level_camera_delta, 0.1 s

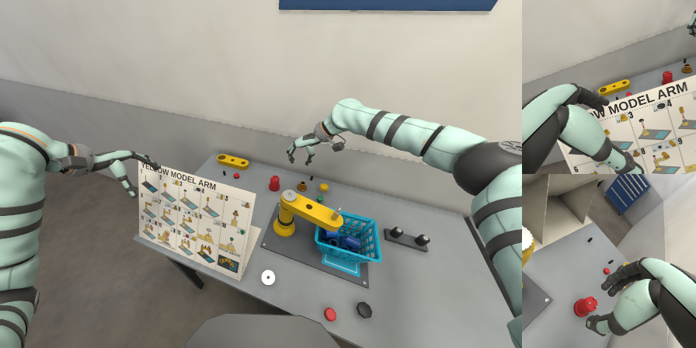R 136 395 471, 1 100 -1, -94 1 34, 38, tips 13 14 105, 20 64 105, 6 65 105. L -297 322 312, 42 91 -5, -11 0 -99, 81, tips 13 10 103, 18 -89 104, 3 -90 105. Base. Head 2 40. Camera 631, 0 70 72, 100 0 0

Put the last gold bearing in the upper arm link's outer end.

R516508523501519500499t500500500i500500500m500499500 L500500500500500500500i500500500 B500500500
